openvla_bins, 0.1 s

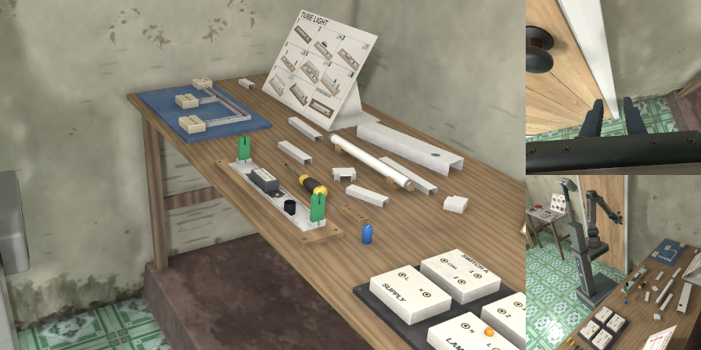R -814 -220 1597, -25 37 89, 94 -13 32, 28. Base. Camera 1528, 1 -90 -44

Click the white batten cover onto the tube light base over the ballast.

128 128 128 128 129 128 64 141 128 116
